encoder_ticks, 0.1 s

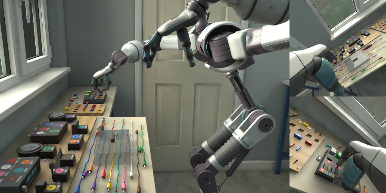R joints 116 59 -97 118 43 -69 71, 731 -246 74, 5 -9 -99, 100 -3 5, 3, tips 24 41 134, 27 73 136, 9 55 79. L joints 102 131 -53 128 112 -62 3, 362 582 370, 0 0 -100, -100 0 0, 119, tips 22 14 152, 30 -130 154, 6 -130 154. Torso joints 389. Base. Camera 445 1503 487, 0 -97 -25, -100 0 0
3366,2720,944,3394,2534,1258,2851,3,24,41,134,27,73,136,9,55,79,3207,3538,1442,3500,3324,1337,2079,119,22,14,152,30,-130,154,6,-130,154,389,0,0,2048

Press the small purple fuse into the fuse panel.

3367,2774,945,3375,2552,1308,2793,0,26,53,129,29,63,131,9,55,79,3206,3538,1444,3500,3324,1336,2080,119,22,14,152,30,-130,154,6,-130,154,388,0,0,2048
